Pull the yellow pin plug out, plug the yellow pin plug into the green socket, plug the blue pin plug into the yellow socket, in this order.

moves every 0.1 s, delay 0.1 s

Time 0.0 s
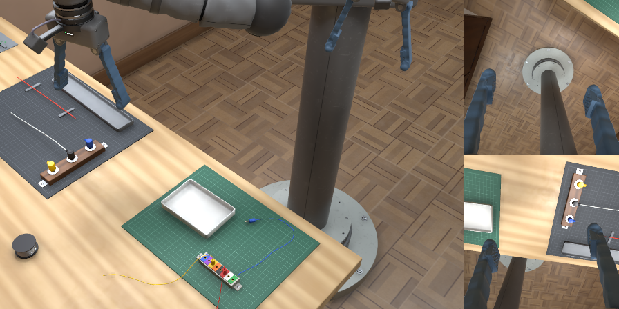C545 R439670457500600500408500540124e519628467 L568651462500600500408500540124e650599465

hold
R504502495500498500500
R511505488499496499500
R521510478499492499500
R529514469498487498500
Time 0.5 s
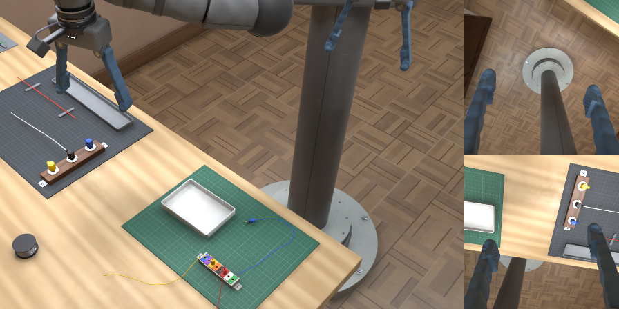C545 R443672453501600499407501536124e522629467 L568651462500600500408500540124e650599465

R526513472498488498500e516514503
R516508483e505520503
R506503494499497500500e496526503
Re491527503
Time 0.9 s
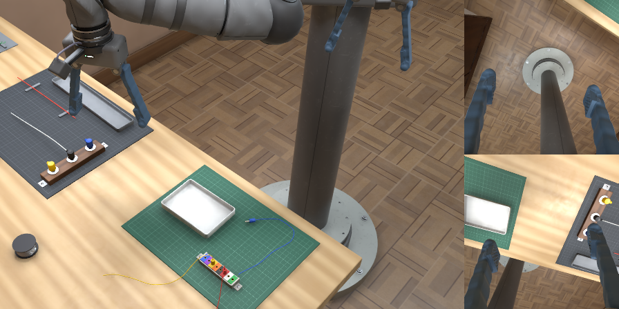C545 R449675446502600498403502526124e525635468 L568651462500600500408500540124e650599465

Re489525503
R506503493499496499460
R521511476497486498460
R537518460495476497460
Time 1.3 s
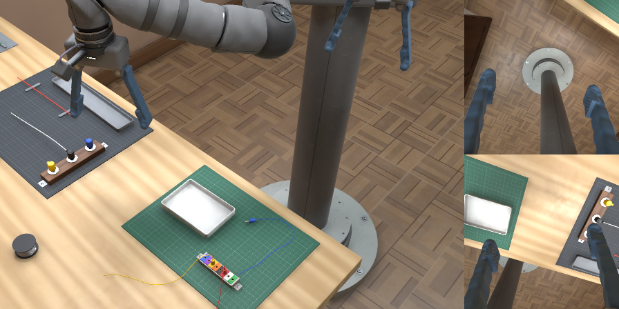C545 R452676443503600497402503520124e524642469 L568651462500600500408500540124e650599465

R547523451494468496500
R551524447492465496500
R552524446491463497460e514521508
R552524446490463498460e510523509
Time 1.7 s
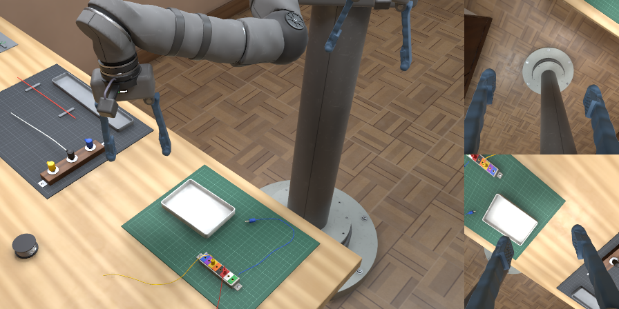C545 R468684426509599492402507480068e530647471 L568651462500600500408500540124e650599465

R552525447490463498460e508521508
R551526449489466498477e504520508
R547527451490470499500e498523508
R542529457491476499500e495523508
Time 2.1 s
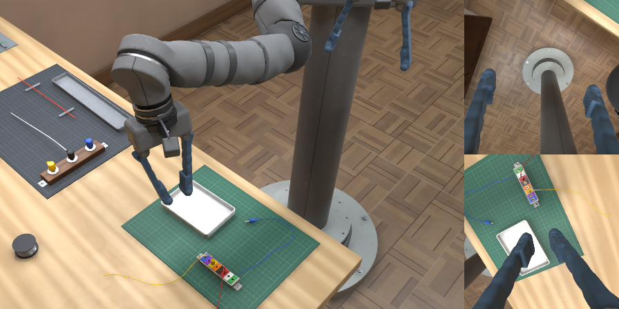C545 R486693408516598486419505442022e531654474 L568651462500600500408500540124e650599465

R534532464492481500500
R527534473494487499500
R517534482
R509532489497497500500
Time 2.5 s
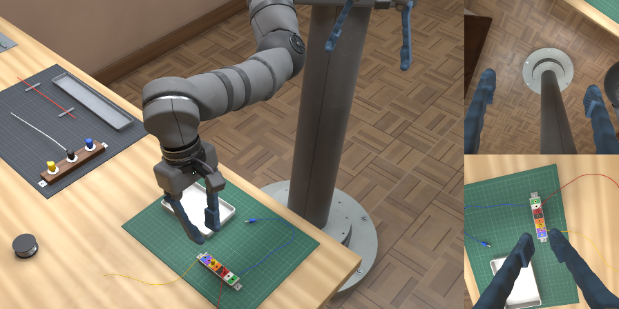C545 R496704398519597484431502427022e529660476 L568651462500600500408500540124e650599465

R504527494
R502520496
R501512498
hold
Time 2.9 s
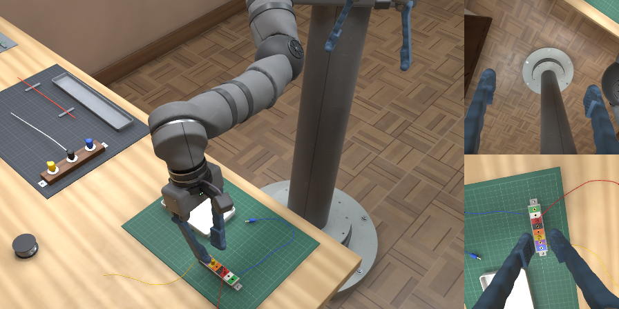C545 R497712396519597483432500427022e529663477 L568651462500600500408500540124e650599465

hold
hold
R503507501500500500494
R506514501
R507519501
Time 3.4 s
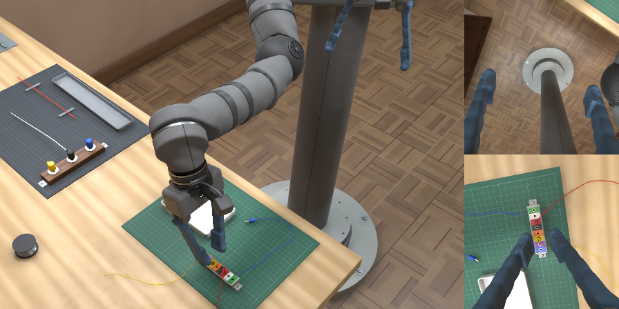C545 R498713396519597482432500427022e530664477 L568651462500600500408500540124e650599465

R505520501
R503517500
R502513500
R501507500
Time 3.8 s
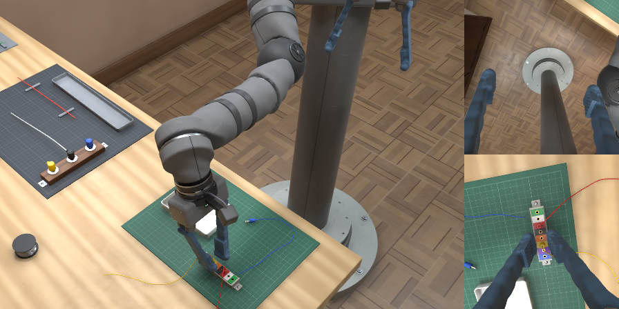C545 R500720396519597483432500427016e531666479 L568651462500600500408500540124e650599465

hold
hold
R500500500500500500484
hold
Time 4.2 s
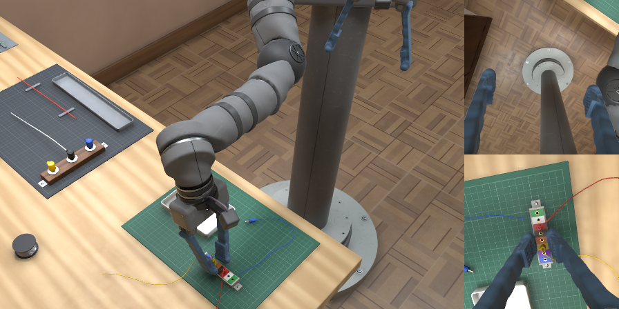C545 R500721396519597482432500427016e531666479 L568651462500600500408500540124e650599465

hold
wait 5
R500499500
R500497500
R500496500
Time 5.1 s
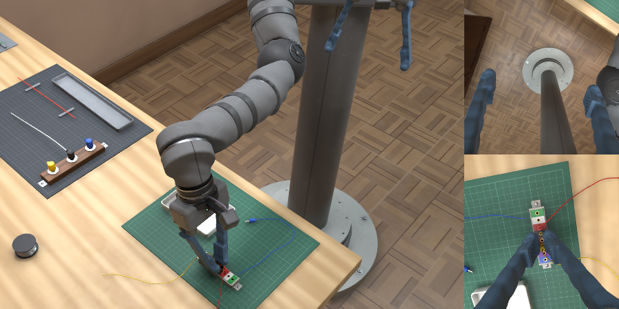C545 R500721396519597482432500427006e531666479 L568651462500600500408500540124e650599465

R500495500
R500494500
R499494500
R499494500
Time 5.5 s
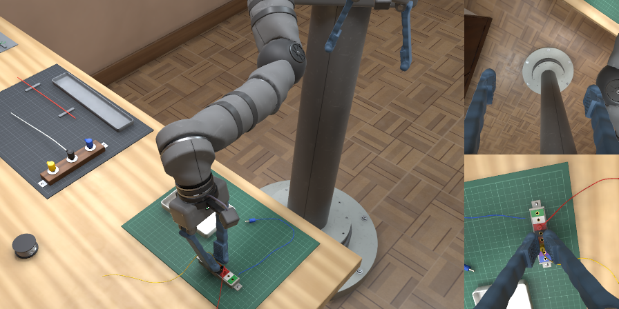C545 R500720396519597482432500427006e531665479 L568651462500600500408500540124e650599465

R500494500
R500491500
R501486499
R503481497499500500500
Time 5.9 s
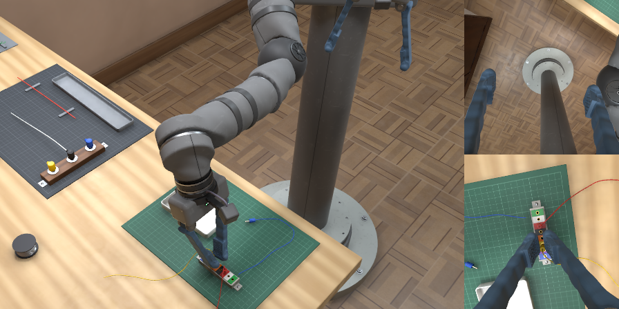C545 R500716396519597482432500427006e531664478 L568651462500600500408500540124e650599465

R507478493e499496498
R515483487499500500500e497497498
R521491482499500500500e497496497
R522502481498500500500
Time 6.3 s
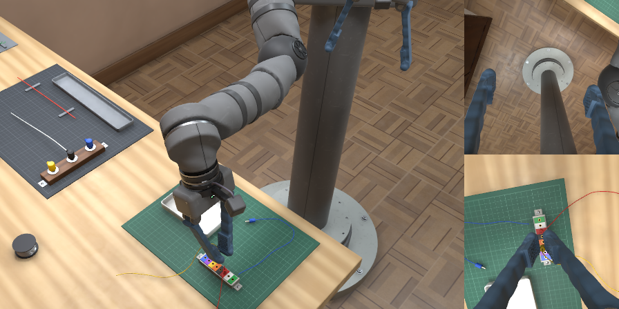C545 R505711391518596481432499427006e531663477 L568651462500600500408500540124e650599465

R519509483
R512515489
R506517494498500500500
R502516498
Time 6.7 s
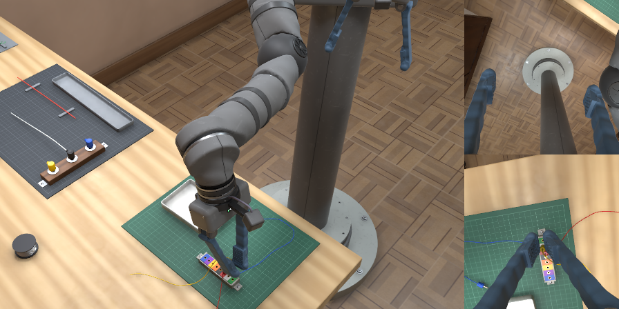C545 R509715388518596480432498427006e531662477 L568651462500600500408500540124e650599465

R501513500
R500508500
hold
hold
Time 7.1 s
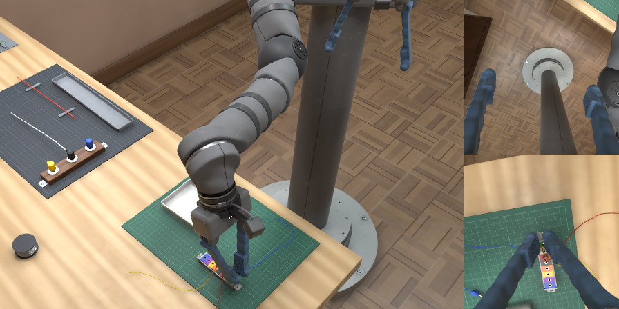C545 R509718388518596479432497427006e531663477 L568651462500600500408500540124e650599465

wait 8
R501501500
R502501499
R503502499
R502503499
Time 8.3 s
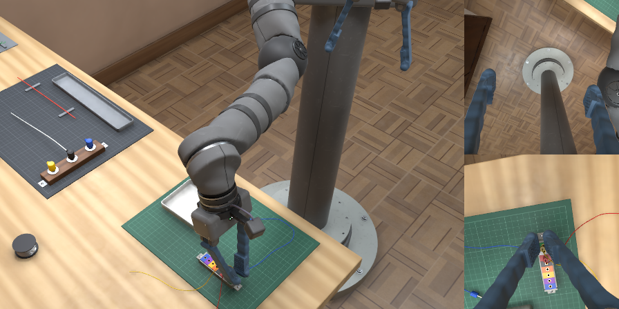C545 R510719388518596479432497427006e531663477 L568651462500600500408500540124e650599465

hold
R499502500
R498501501
R498501501
